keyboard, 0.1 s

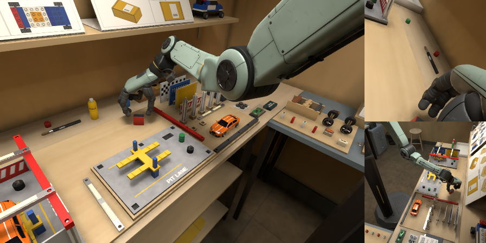R -132 423 652, -1 100 0, -100 -1 -6, 54, tips 19 20 148, 31 93 150, 8 92 149, -13 48 80. Base. Camera 1292, 5 57 82, 100 -8 0

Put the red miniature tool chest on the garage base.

> f6 x7 thumb 0 3 0 index 0 -3 0 middle 0 -3 0
